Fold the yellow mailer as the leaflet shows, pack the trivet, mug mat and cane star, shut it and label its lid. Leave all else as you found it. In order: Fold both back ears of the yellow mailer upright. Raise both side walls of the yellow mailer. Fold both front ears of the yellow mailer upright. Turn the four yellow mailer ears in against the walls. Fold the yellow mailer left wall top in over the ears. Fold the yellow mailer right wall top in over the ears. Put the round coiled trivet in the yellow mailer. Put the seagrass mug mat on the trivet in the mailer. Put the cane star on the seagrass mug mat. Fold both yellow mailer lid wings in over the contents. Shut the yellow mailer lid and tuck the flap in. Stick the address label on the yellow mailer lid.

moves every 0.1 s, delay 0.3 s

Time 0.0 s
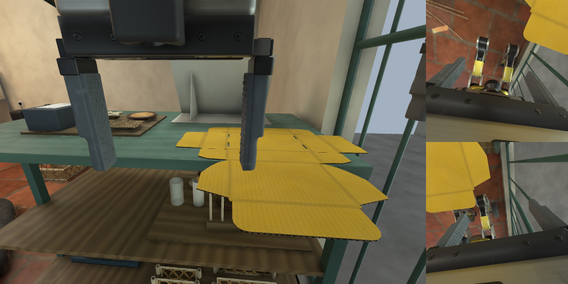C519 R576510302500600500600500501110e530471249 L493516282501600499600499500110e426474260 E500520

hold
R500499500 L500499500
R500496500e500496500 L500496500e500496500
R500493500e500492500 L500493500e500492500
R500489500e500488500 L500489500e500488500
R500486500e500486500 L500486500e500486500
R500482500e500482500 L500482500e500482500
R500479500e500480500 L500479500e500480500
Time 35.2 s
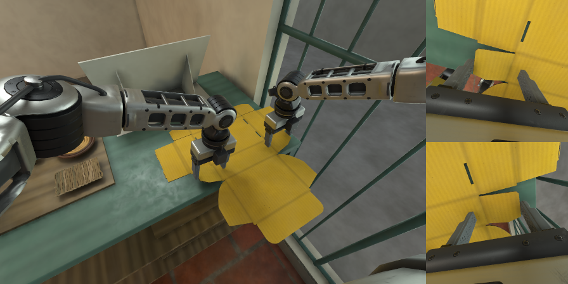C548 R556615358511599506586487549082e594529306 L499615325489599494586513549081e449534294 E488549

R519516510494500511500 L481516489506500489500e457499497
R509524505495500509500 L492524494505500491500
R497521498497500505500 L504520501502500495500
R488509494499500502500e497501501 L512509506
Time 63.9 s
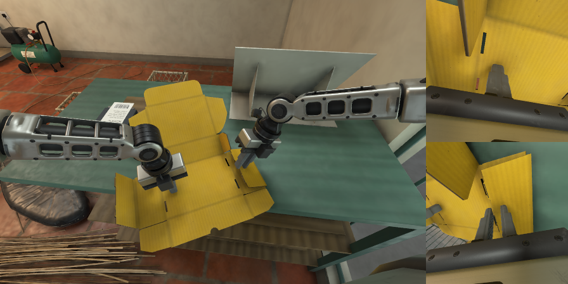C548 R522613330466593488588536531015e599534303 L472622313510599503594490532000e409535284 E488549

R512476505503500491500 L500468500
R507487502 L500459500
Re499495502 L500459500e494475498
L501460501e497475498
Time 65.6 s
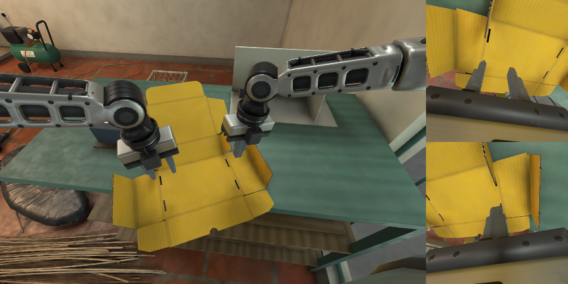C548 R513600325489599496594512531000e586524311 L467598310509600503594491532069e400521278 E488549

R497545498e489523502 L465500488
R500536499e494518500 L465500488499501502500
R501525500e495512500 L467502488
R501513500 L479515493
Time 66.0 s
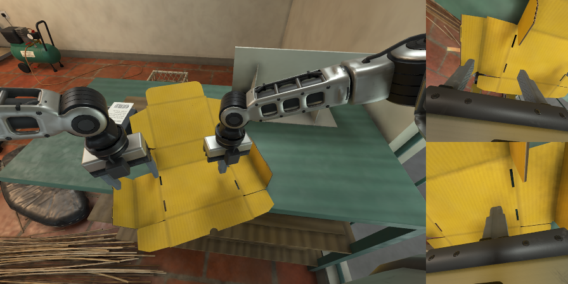C548 R507617323491600497595510531000e577533314 L451598305507600502595493532080e389520268 E488549

R501510500 L493530498e500511501
L499531502
L501522502500500501480
L506512502
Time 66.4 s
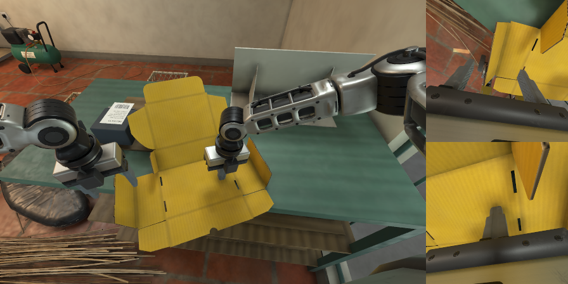C548 R507622323491600498595510531000e576535314 L442604302506600501595494531080e385523262 E488549

L511504504500500500462
L510497505501500497500
L506495504502500494485
L508496503503500491500
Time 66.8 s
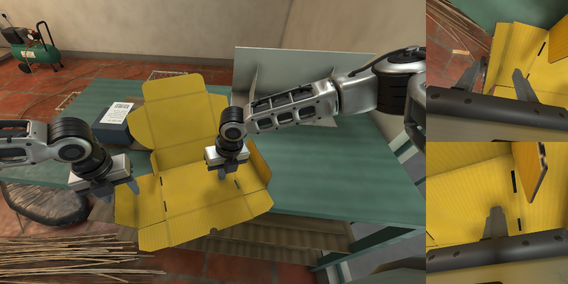C548 R507622323491600497595510531000e576535314 L445610303505600501595495531040e387525266 E488549

L512498504503500488490
L515501505504500486500
L515505506505500484500
L516508506505500485500
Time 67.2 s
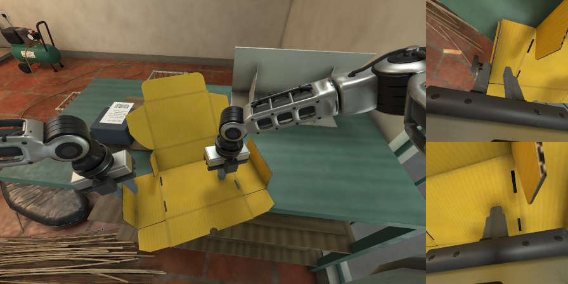C548 R507622323491600497595510531000e576535314 L448608304517598505594482530016e385526262 E488549

L515511506504500488500
L514514506502500493500e504508505
L511517505
L508518503
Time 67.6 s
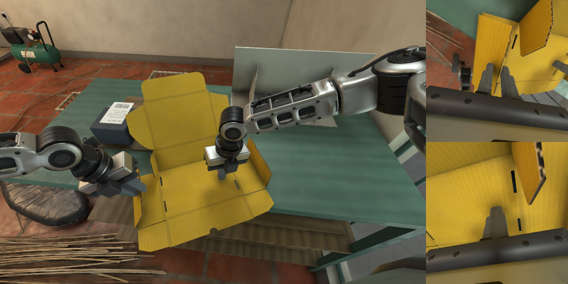C548 R507622323491600497595510531000e576535314 L455611306537592512588461529016e383532259 E488549

L504517502
L501512501
L499504500
L497490499499500502500
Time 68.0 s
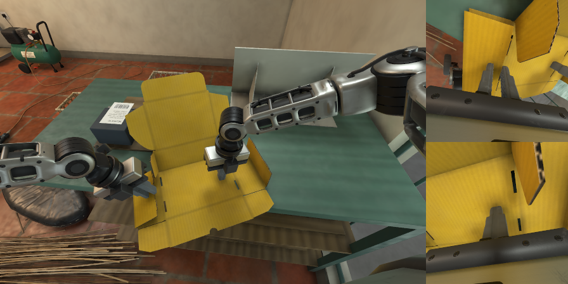C548 R507622323491600497595510531000e576535314 L459618308539591513587459528015e385535262 E488549

L494478499498500505500
L490470498497500508500
R501506500 L485468497496500511505
R501492500 L483469496496500512500e499475501
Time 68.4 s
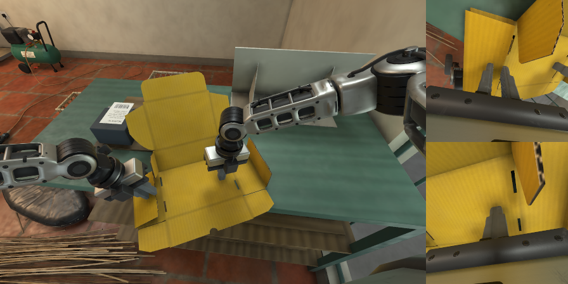C548 R507622323491600497595510531000e576535314 L457614307536593512588462529015e385533262 E488549

R501475500e501494500 L485472493496500511510e500477500
R500461501e509480499 L494480478497500508500e498483496
R500459500e509476499 L504490461498500507540
R500459500e507477499 L511497455498500506540
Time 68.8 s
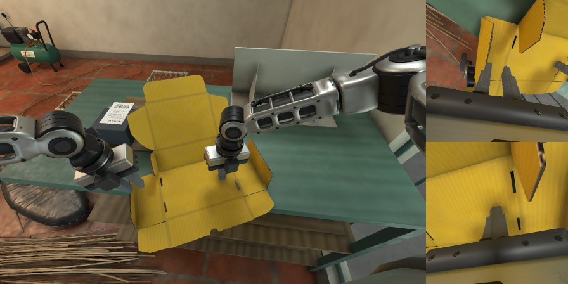C548 R507618323491600497595509531000e577533313 L451601304521598507593478530030e384524261 E488549

R503463498499500500530e508481497 L515503457498500506520
R519476494 L521513466497500507500
R537492488 L523525475497500507500
R546500485500500501500 L517536487
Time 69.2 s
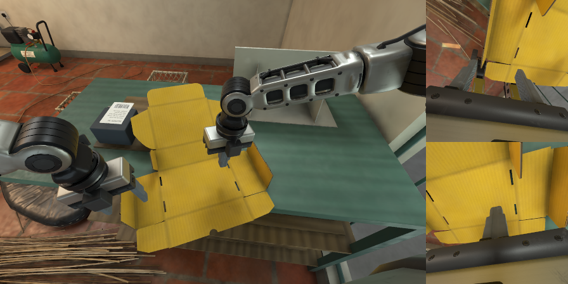C548 R508600322491600497595510531000e581524313 L455599287511599504594488531080e385521261 E488549

R546500484500500501540 L507541495
R543501480499500500540 L500528498
R538504477500500499520
R520514472501500496500e512503489
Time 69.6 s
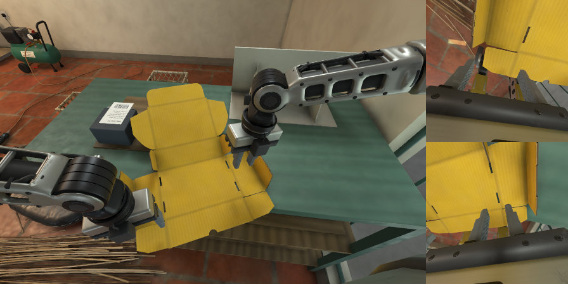C548 R525598317489599497594511531060e598523303 L461613280505600501595495531080e393530271 E488549

R502526470501500494500e492507509
R495537480e485514514 L500501501e500501500
R498542492500500498500 Le502498502
R501528499 L501500500
